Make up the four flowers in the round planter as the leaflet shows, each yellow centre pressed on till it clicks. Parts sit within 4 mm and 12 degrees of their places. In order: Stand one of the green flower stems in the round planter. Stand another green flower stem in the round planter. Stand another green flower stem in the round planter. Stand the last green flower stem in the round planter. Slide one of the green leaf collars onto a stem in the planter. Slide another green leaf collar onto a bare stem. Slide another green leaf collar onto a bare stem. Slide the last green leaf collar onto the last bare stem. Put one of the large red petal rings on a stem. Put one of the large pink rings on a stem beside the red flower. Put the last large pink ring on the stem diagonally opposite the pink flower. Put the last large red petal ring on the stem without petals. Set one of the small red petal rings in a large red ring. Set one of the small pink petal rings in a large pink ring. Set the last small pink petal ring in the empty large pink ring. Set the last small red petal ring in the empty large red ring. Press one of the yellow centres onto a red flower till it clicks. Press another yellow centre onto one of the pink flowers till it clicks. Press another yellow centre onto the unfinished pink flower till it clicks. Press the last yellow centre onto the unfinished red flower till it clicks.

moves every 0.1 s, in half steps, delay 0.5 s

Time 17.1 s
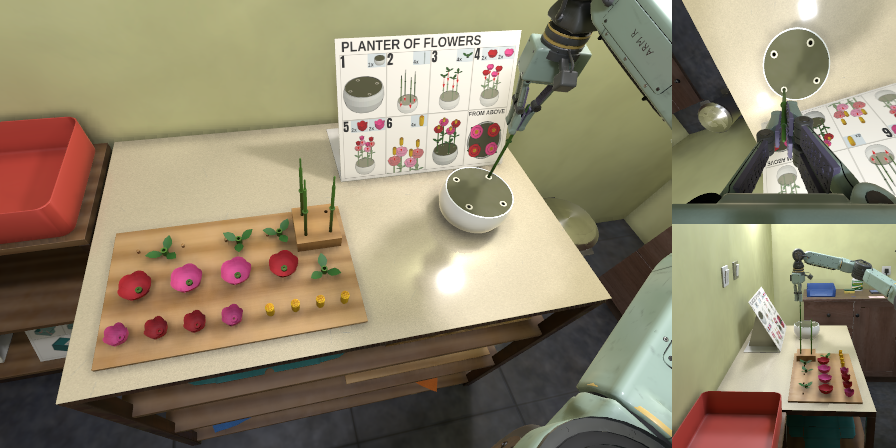C554 R592604383501600500401501513005e609565298

R502536499e509510496
R502528499500500503500
R502518499
R500508500
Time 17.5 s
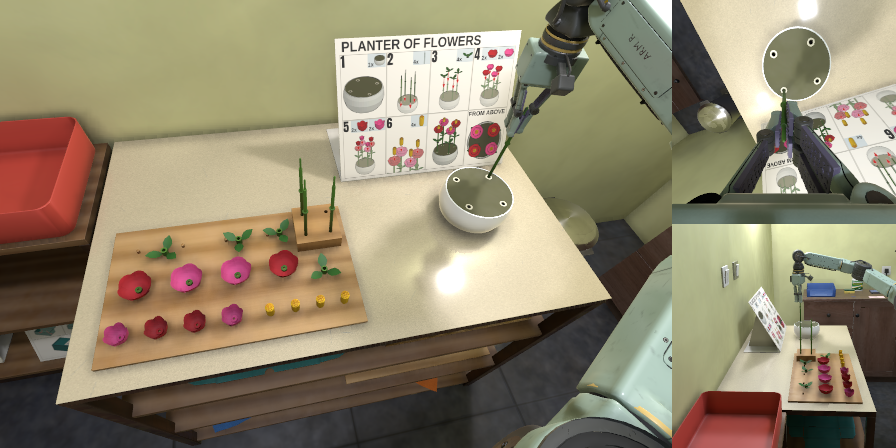C554 R592606383501600500401501513005e609565298

hold
hold
R500500500
R500500500500500500516
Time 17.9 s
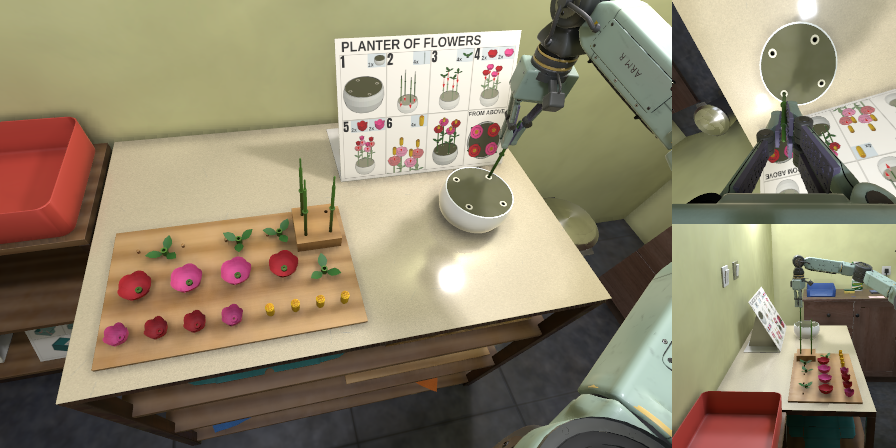C554 R592612383500600499401500513005e611568297

hold
hold
hold
hold
hold
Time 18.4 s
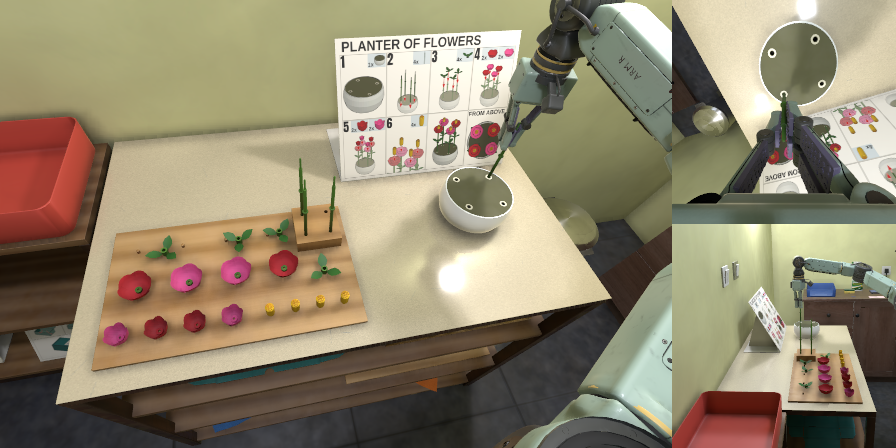C554 R592613383500600499401500513005e612569297

R500498500
R500488500
R500472500502500499500
R500448500
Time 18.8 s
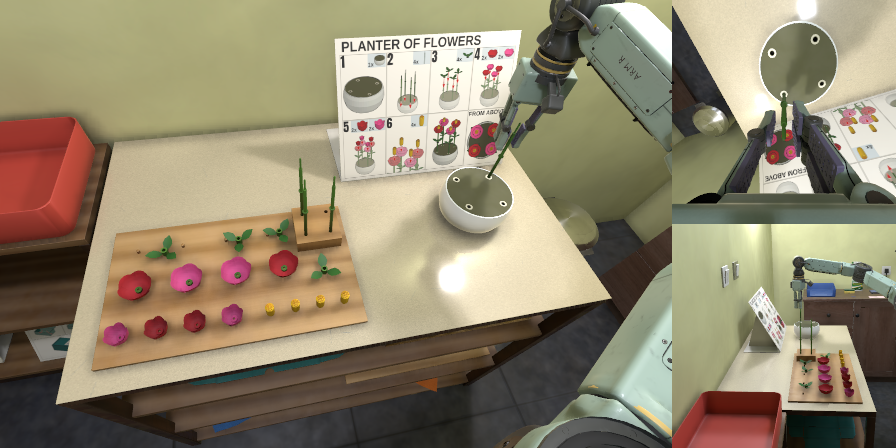C554 R592613383500600499401500513022e612569297

R499432498
R497432500
R493444498
R472460489
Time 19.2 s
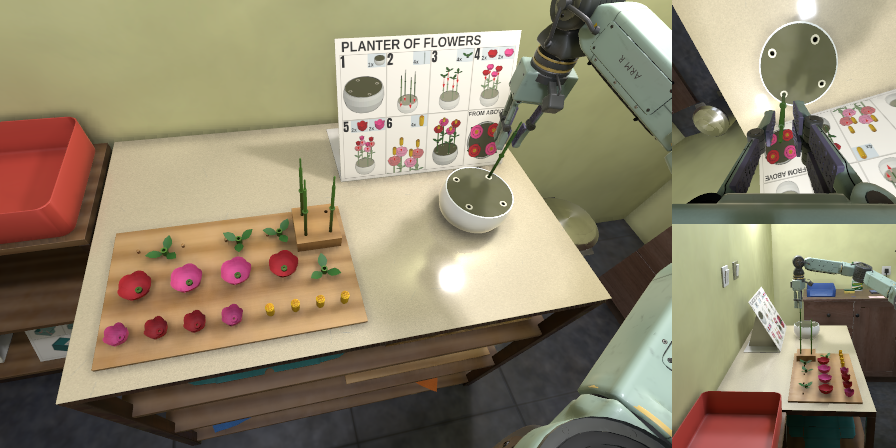C554 R592612383500600499401500513022e611568297

R447472479
R421480467
R405488459
R395496456
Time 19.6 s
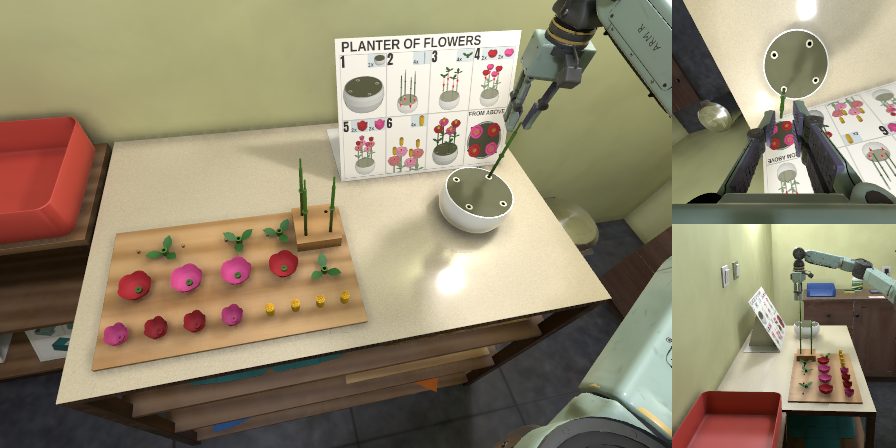C554 R592600383500600500401500513022e608563297

R396500458
R393502457
R393502457
R393502457e478484511
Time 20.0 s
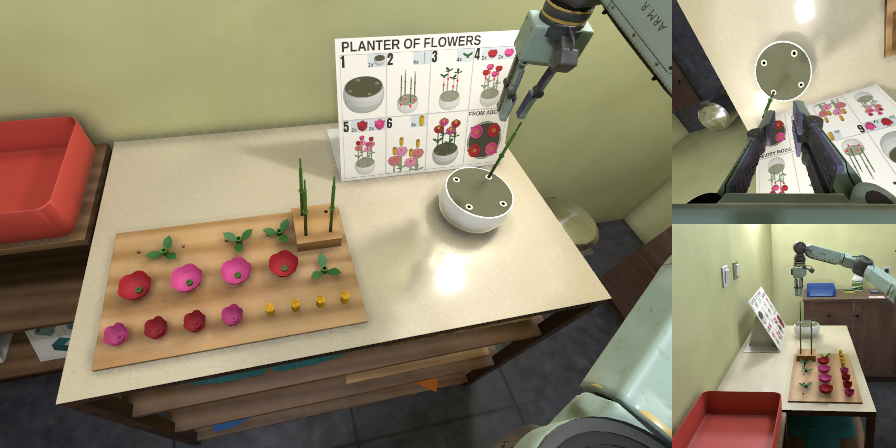C554 R582593379501600500401501513022e607558296

R395502456e474484515
R395502456e470484517
R393504457e466486521
R392506458e462504533
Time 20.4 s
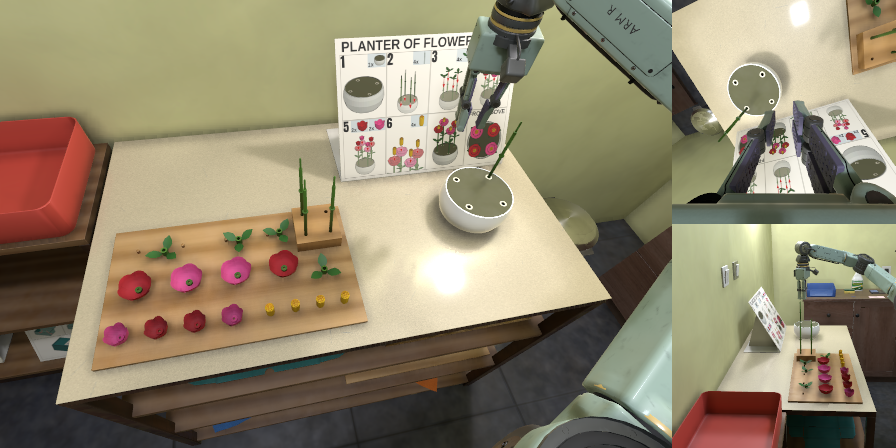C554 R560592369501600501401501513022e606556296

R395506459e457518542
R400510462
R411514467
R429518478
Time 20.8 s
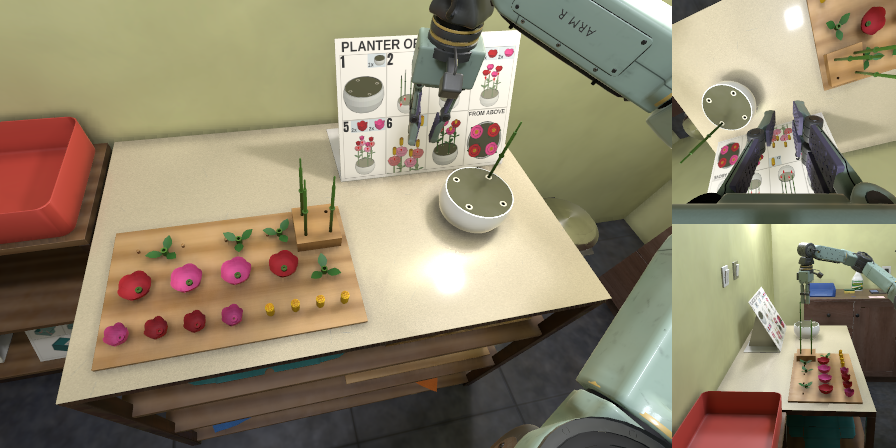C554 R538593360501600500401501513022e601553299

R453524490
R478526501
R495522506
R500512507
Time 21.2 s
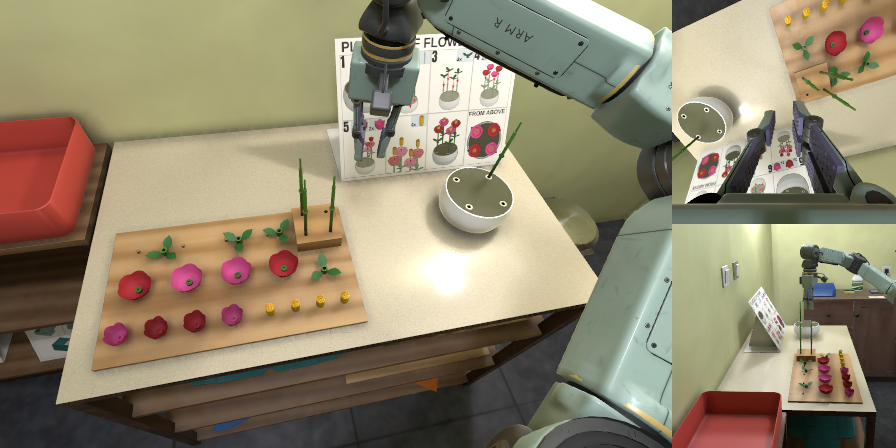C554 R516594351501600500401501513022e591554306

hold
hold
hold
R500510500
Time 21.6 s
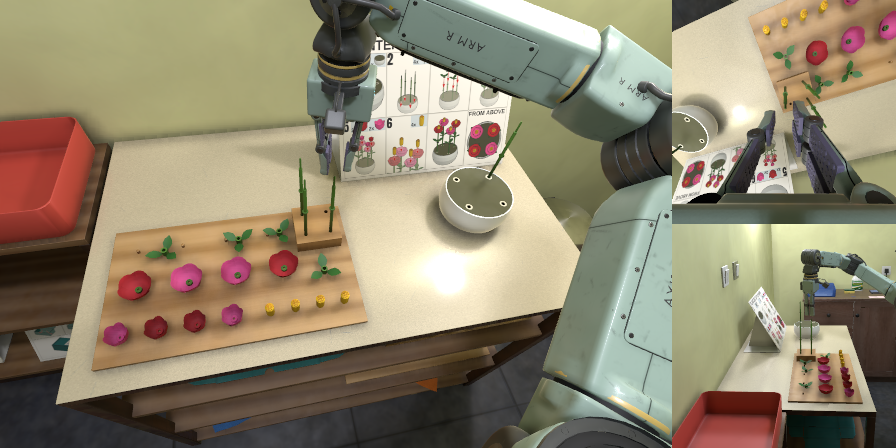C554 R505599348501600500401501513022e585554310

R499522498
R499542498
R500556500
R500560500
R500556500
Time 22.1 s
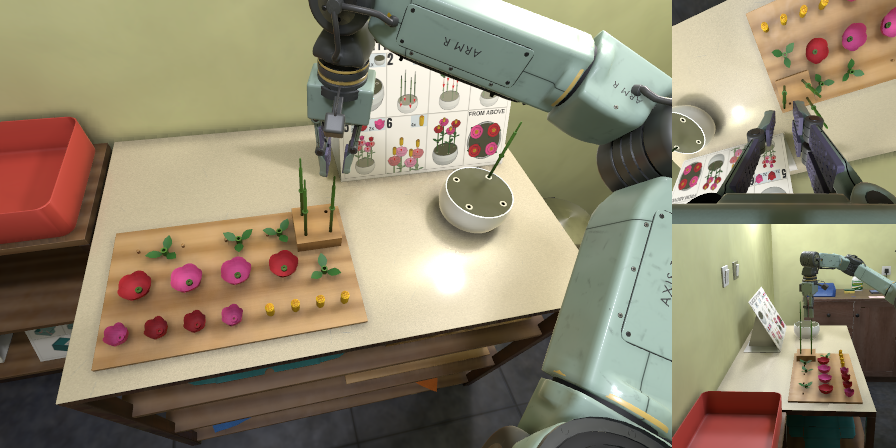C554 R505601349500600500401500513022e585555310

R500542500
R500526500
hold
R500502500
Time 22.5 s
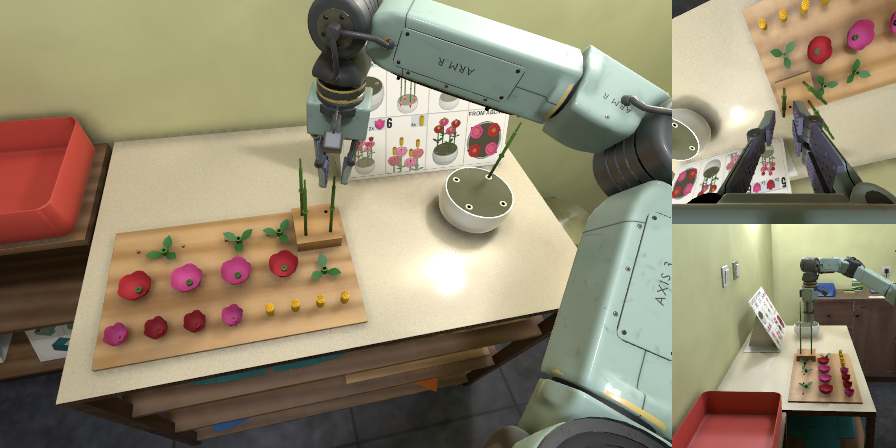C554 R505608349501600500401500513022e586559311

hold
hold
R500500500500500500478
hold
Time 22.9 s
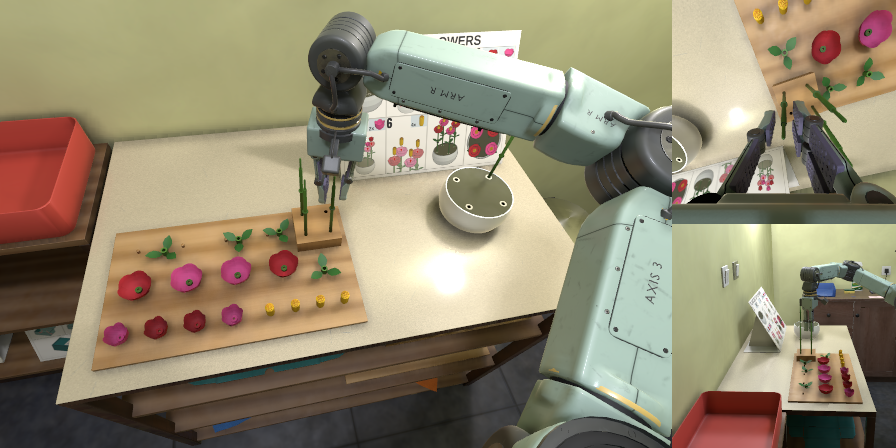C554 R505618349501600500401501513022e588563313

hold
hold
hold
hold
hold
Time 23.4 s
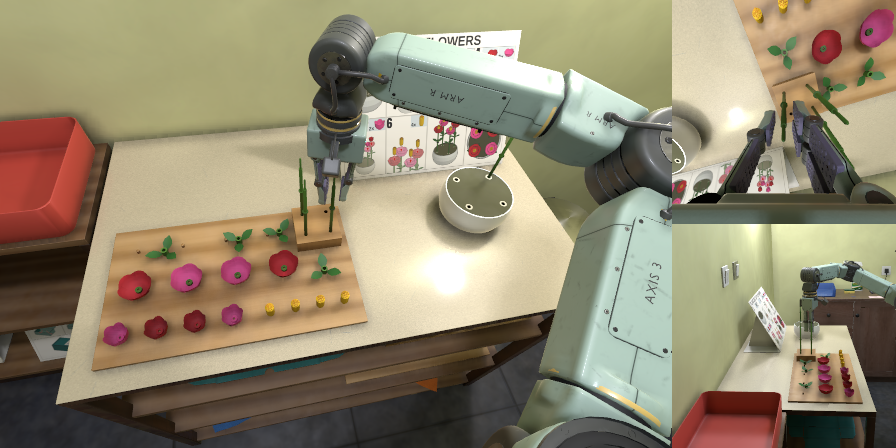C554 R505618349500600500401500513021e588563313

hold
R500494500
R500482500
R500466500
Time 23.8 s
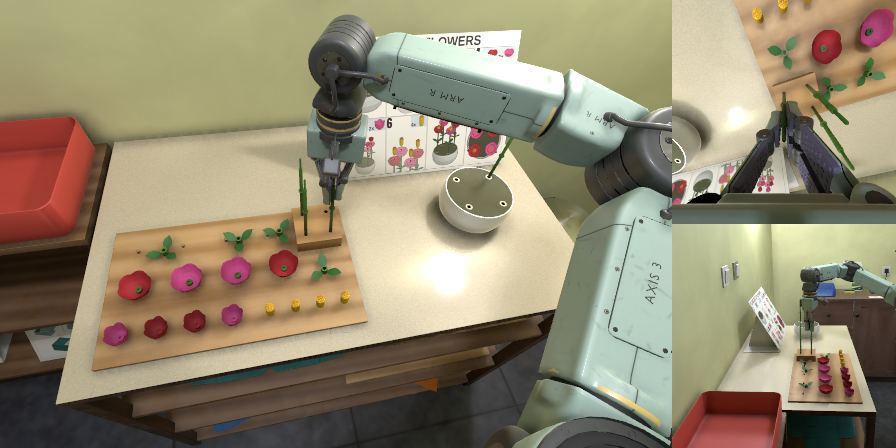C554 R505618349500600500401500513005e588563313

R500452500
R506452501
R512460503
R532472506
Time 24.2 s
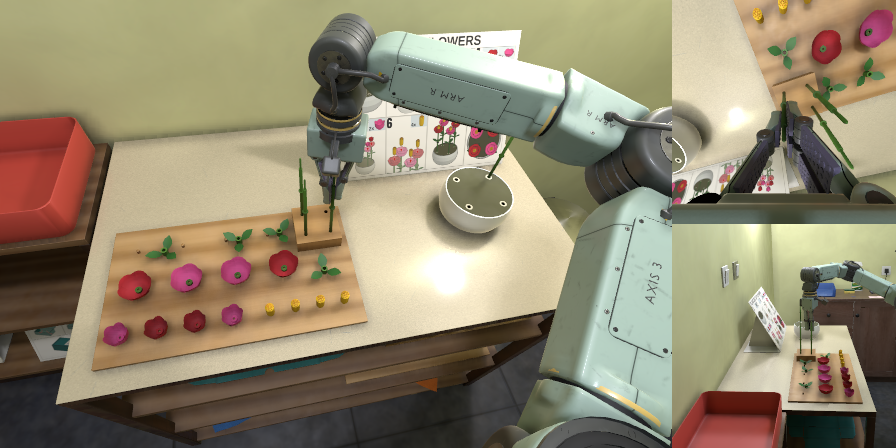C554 R505617349500600500401500513005e588563313

R560478510
R585476514
R600476518e561498457
R605478517e559500456
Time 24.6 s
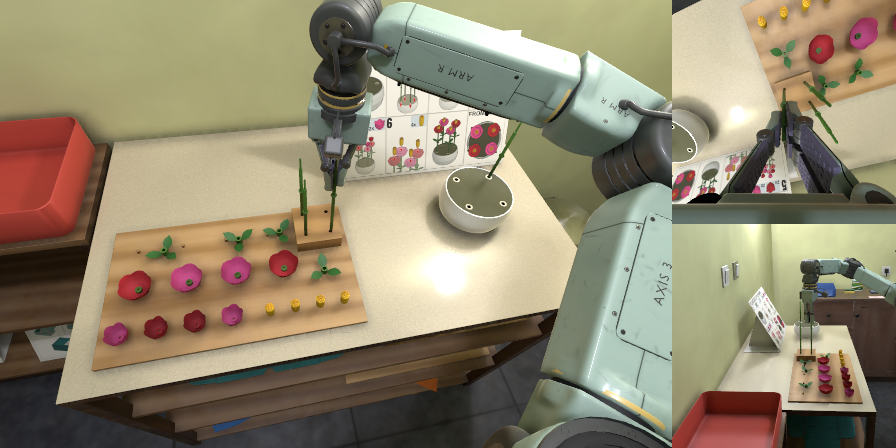C554 R506608349500600500401500513005e587559311

R610480518e557504455
R609482519500500500500e551506457
R609484519e545506459
R612486519e542508459
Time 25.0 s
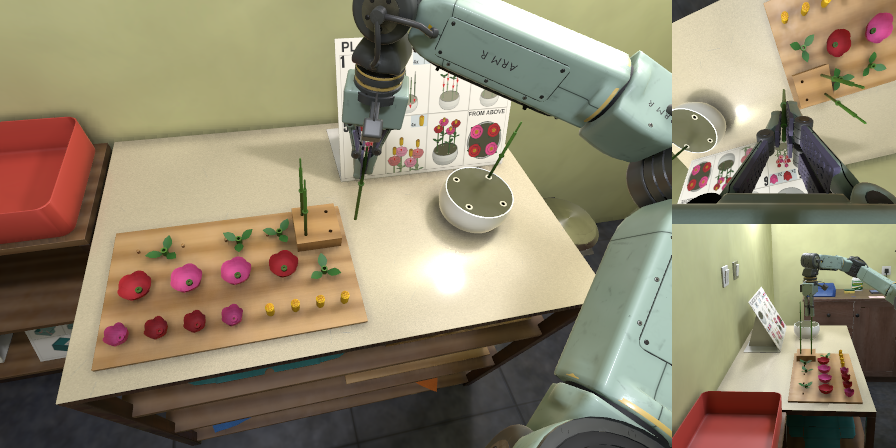C554 R520603352500600500401500513005e594558307

R610490518e535510464
R612496519e534510465
R610500521
R609504519
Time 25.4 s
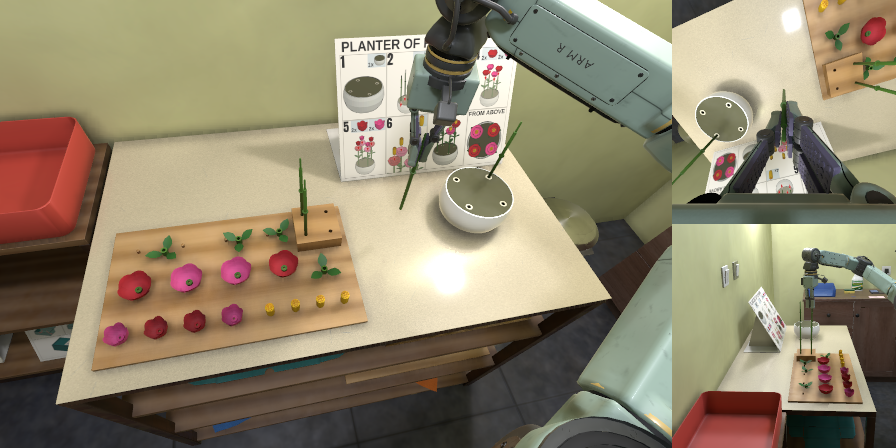C554 R542598356499600500401499513005e606559298

R609508519
R598510517
R585512514
R563510511
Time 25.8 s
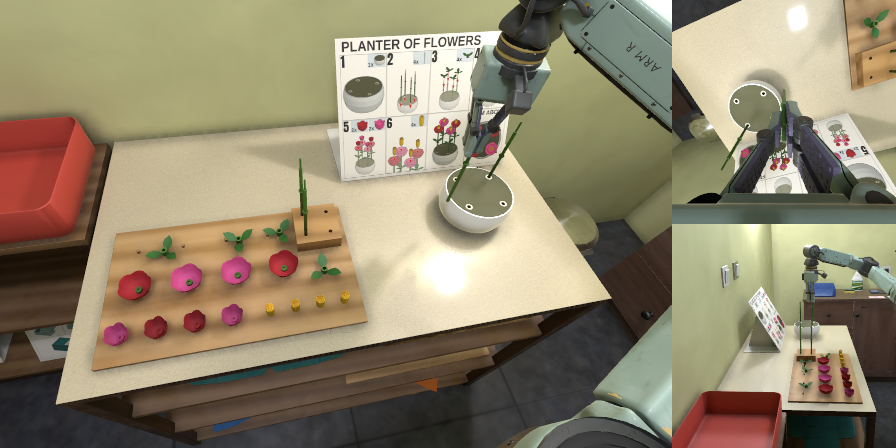C554 R566597360499600500401499513005e615561289

R539508506
R521506504
hold
hold
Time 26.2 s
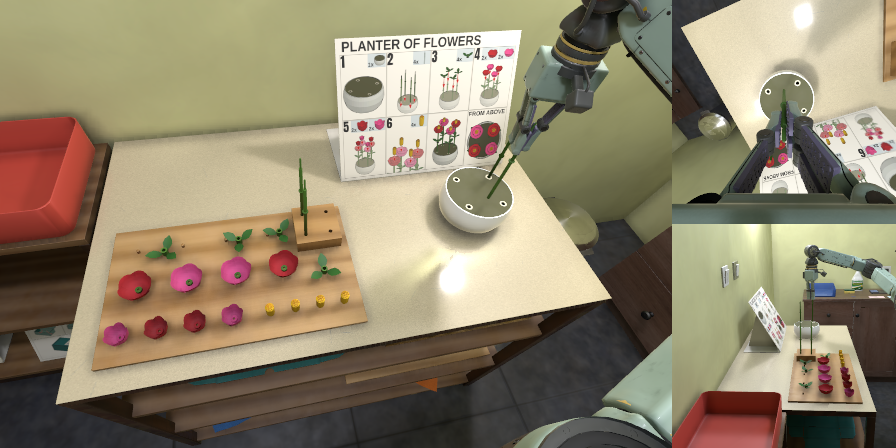C554 R588598364499600500401499513005e620564284

hold
hold
hold
R499498498
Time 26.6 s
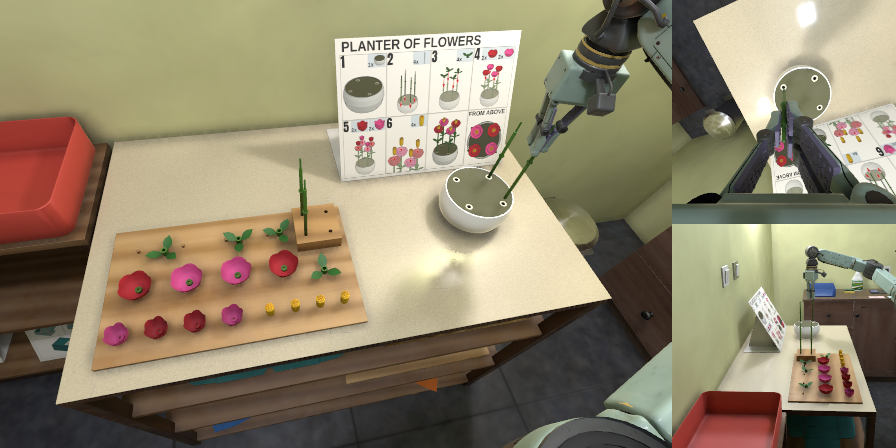C554 R595600365500600500401500513005e621566283

hold
hold
hold
hold
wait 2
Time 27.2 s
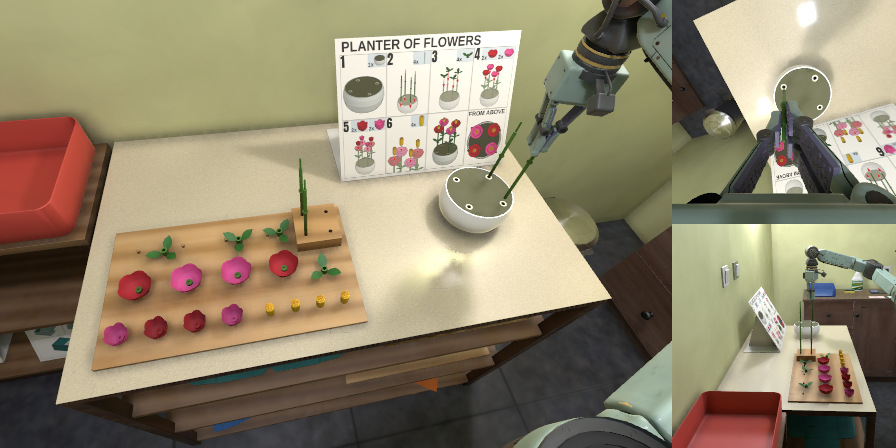C554 R595600365500600500401500513005e621566283

R499506498
R498510494497500500500
R498512494
R499512498
R500514500
R500514500
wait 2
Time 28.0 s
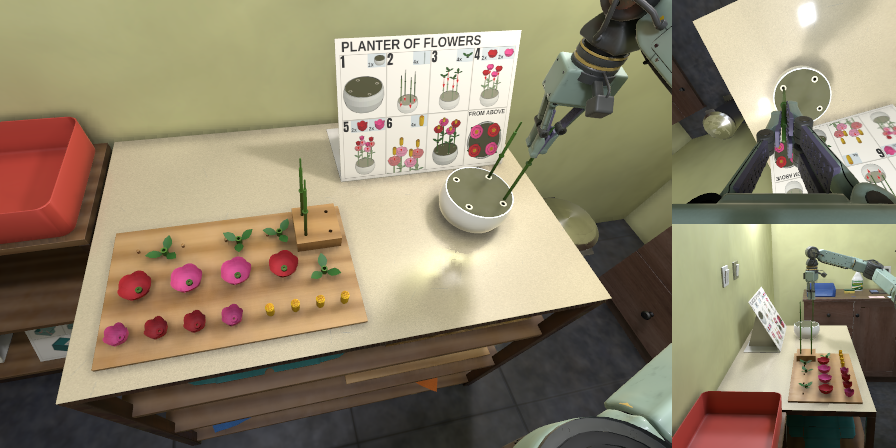C554 R595601364500600500401500513005e622566283

hold
R501506502
R501500502
R501494502
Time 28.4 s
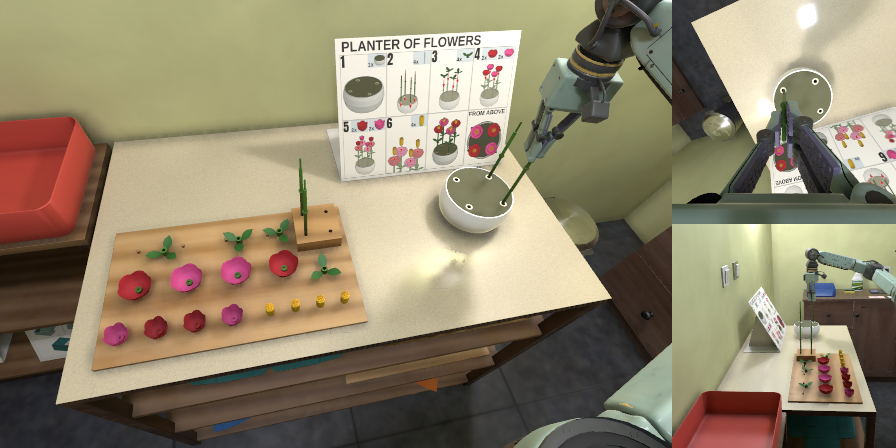C554 R595603364500600499401500513005e622567282

R500488500
R501484502502500499500
R502488506503500500500
hold
hold
